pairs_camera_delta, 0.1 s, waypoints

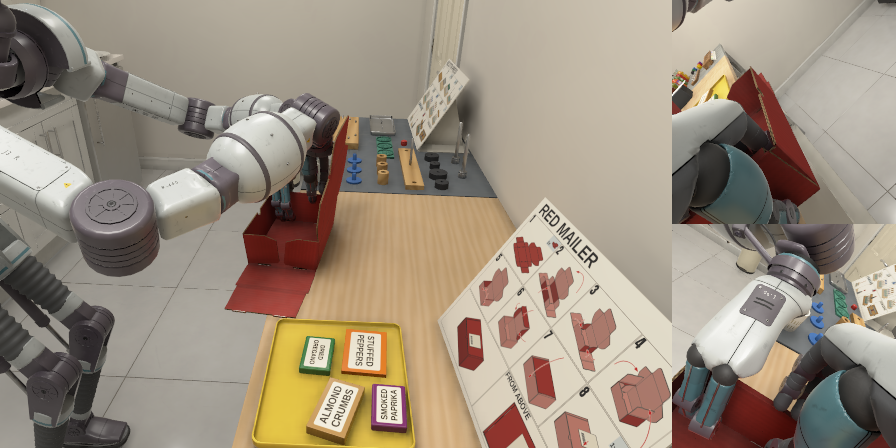R -53 -82 1209, -2 87 50, 15 -49 86, 30, tips 21 33 153, 30 83 155, 6 84 154. L -125 -34 1281, 10 93 36, 21 -37 91, 15, tips 21 -46 154, 30 -82 155, 6 -81 155. Base. Camera 1460, 3 -88 -47

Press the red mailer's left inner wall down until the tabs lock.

R: position x=+0 y=+17 z=+6 rotation rx=-1.9 ry=-0.4 rz=+0.4 grip=+2 thumb thumb_x=+0 thumb_y=-1 thumb_z=+0 index index_x=+0 index_y=-2 index_z=+1 middle middle_x=+0 middle_y=+5 middle_z=+2 | L: position x=+2 y=+2 z=+1 rotation rx=+0.0 ry=-0.1 rz=+0.2 grip=-13 thumb thumb_x=+1 thumb_y=-11 thumb_z=-4 index index_x=-1 index_y=+10 index_z=-2 middle middle_x=+0 middle_y=+6 middle_z=-2 | base forward=+0 left=+0 turn_left=+0.0
